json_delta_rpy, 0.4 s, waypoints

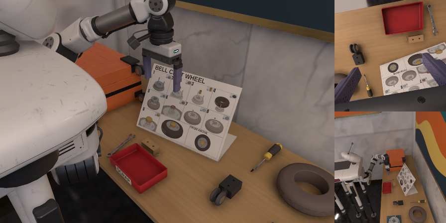R 553 6 386, 0 0 -100, 0 100 0, 110. Base. Camera 51 -506 745, 60 58 -55, 70 -72 0

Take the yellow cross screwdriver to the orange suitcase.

{"arm": {"position": {"x": -0.6, "y": 0.6, "z": 0.5}, "rotation": {"roll": 0.0, "pitch": -0.1, "yaw": 0.0}}, "base": {"forward": 21.1, "left": -30.3, "turn_left": 1.4}}
